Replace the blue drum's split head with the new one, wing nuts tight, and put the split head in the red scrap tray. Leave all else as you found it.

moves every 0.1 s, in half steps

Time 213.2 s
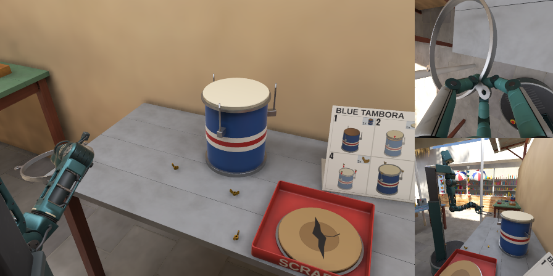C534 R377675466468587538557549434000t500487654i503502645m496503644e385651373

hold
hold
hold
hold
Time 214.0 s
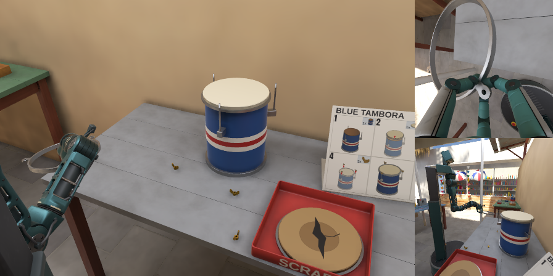C534 R383670471470586540554550433000t500487654i503502645m496503644e387650377

R562440537508516500500
R564438535508516500500
R564440533508514500500
R564440531510514500500
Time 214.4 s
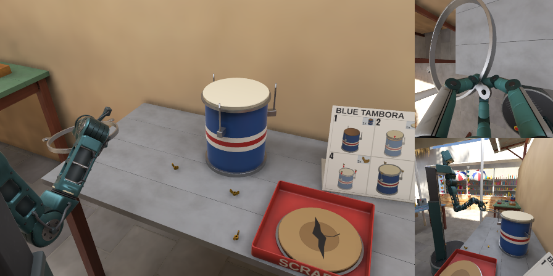C534 R396658479476586546547552428000t500487654i503502645m496503644e393649387

R566438527508516500500
R568436523508516500500
R568436521508516500500
R568438519508516498500
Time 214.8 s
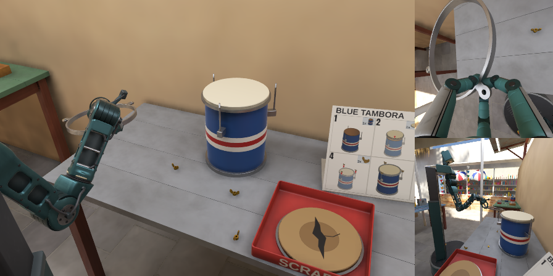C534 R413644485484584551538553425000t500487654i503502645m496503644e400645397

R568438517508516498500
R568438515508516500500
R568438513508516500500
R570436511506516500500
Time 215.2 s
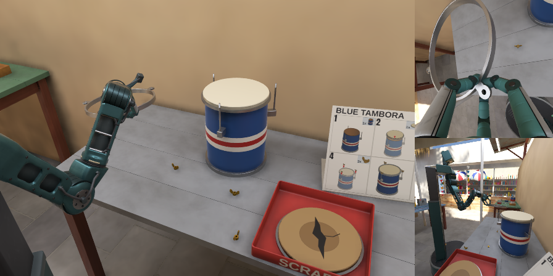C534 R428631489491583555530555422000t500487654i503502645m496503644e409640404

R570436509506516500500
R570438509506518500500
R570440509506518502500
R572440509506518502500
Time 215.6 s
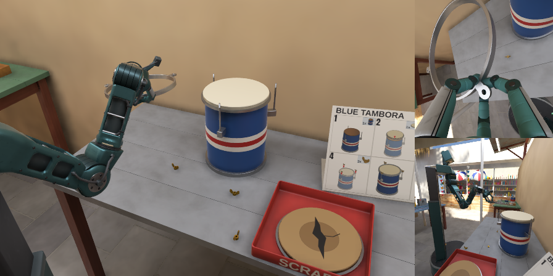C534 R442620491498583556522555419000t500487654i503502645m496503644e419632412

R574442511506518502500
R574444513504518504500
R576450515502520504500
R578454517502522504500
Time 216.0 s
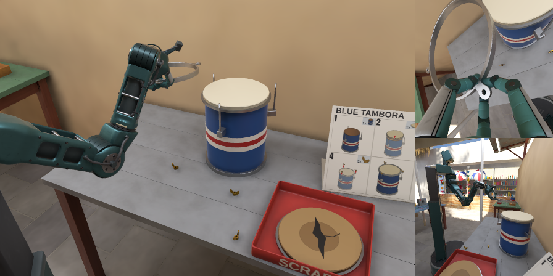C534 R460608495504584555507555416000t500487654i503502645m496503644e429622417

R582460519502524506500
R586466519502526508500
R588474515500526508500
R588480511500528506500
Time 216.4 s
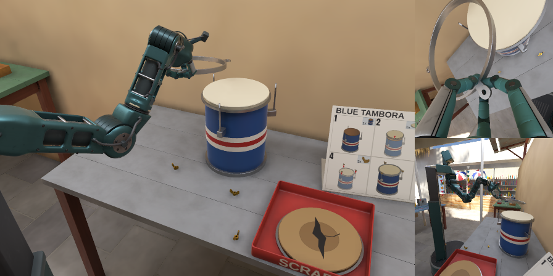C534 R479603499509586551488552415000t500487654i503502645m496503644e437610422

R590486507500532504500
R588488501500532504500
R580490495502530502500
R570490489502526500500
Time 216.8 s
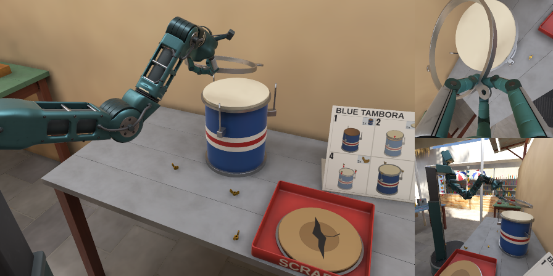C534 R496601500515588546470548418000t500487654i503502645m495503644e443600423

R552490490504520500500
R534492492504514498500
R516494494
hold
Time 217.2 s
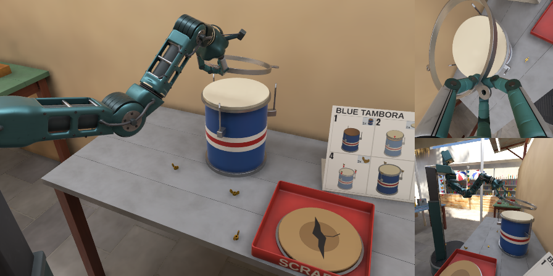C534 R505601498519588543461547421000t500487654i503502645m495503644e445596423

hold
R498494498504500496500
hold
R498496498504500496500
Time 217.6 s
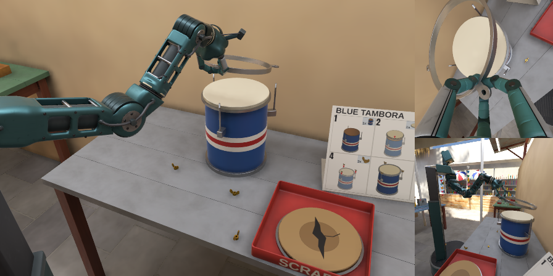C534 R505601498520588543461548421000t500487654i503502645m496503644e445596423

hold
hold
hold
hold
hold
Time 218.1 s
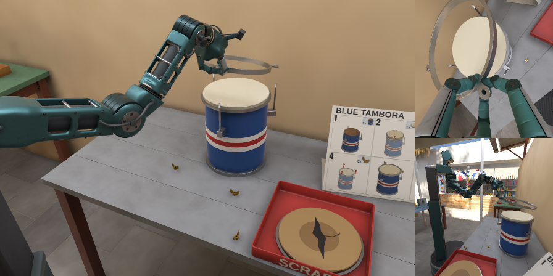C534 R504601498521588543461548421000t500487654i503502645m495503644e445596423

hold
R498494498506500496500
hold
hold
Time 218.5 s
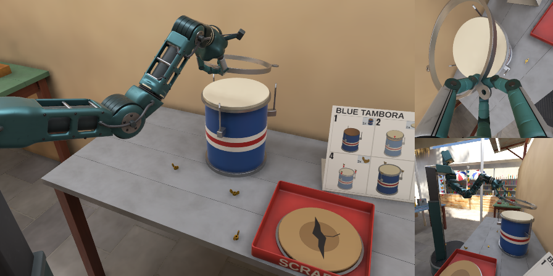C534 R504601498521587544462549421000t500487654i503502645m495503644e445597423

R498494498504500498500
hold
hold
R500508496506500496500
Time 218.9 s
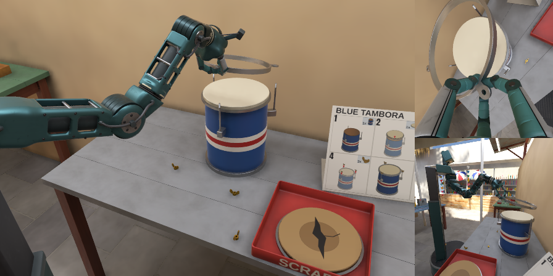C534 R504601498521587544462549422000t500487654i503502645m496503644e445597423

R500522494508498494500
R502542490510498492500
R504552488512498490500
R504552488512498490500
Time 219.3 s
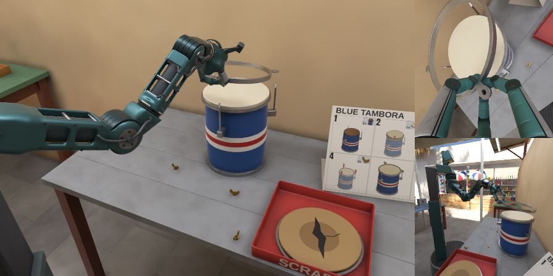C534 R505611496525584548465554423000t500487654i503502645m495503644e442606419

R504544490510498492500
R502532492508500492500
R500520494508500494500
R498508496
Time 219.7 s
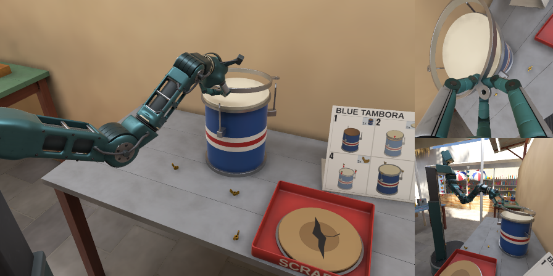C534 R506618495527582551468557425000t500487654i503502645m495503644e440613416

hold
hold
hold
hold
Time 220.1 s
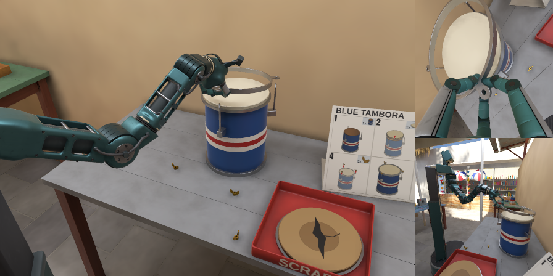C534 R506618495527582551468557425000t500487654i503502645m496503644e440613416

hold
R500508498
R500518496504502496500
R500514496
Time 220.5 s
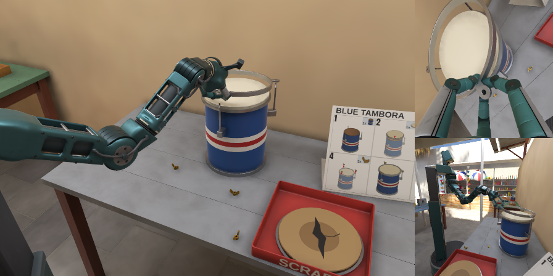C534 R506621495528582550467557425000t500487654i503502645m495503644e439614415

hold
hold
hold
R498496498
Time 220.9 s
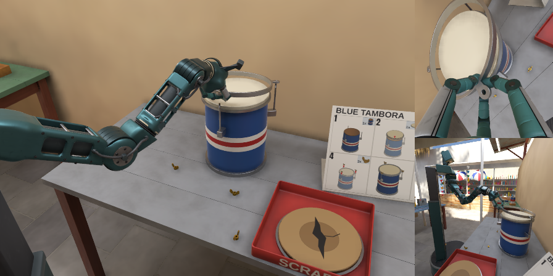C534 R506621495528582550467558425000t500487654i503502645m495503644e439615415

hold
hold
hold
hold
hold
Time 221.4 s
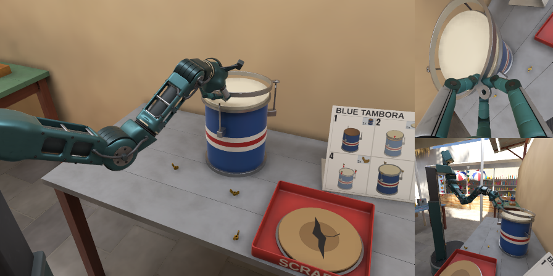C534 R506621495528582550467557425000t500487654i503502645m495503644e439615415

R496498498
hold
R496500498
R498502498
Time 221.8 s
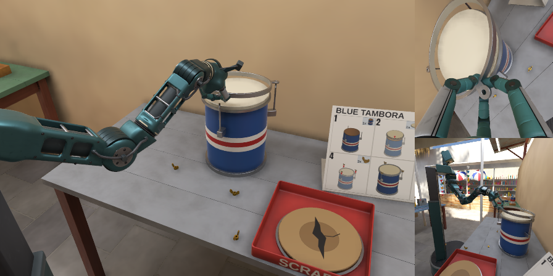C534 R506622495528582550467558425000t500487654i503502645m495503644e439615415

R498504498
R498506498
R498506498506500498500
R498506498
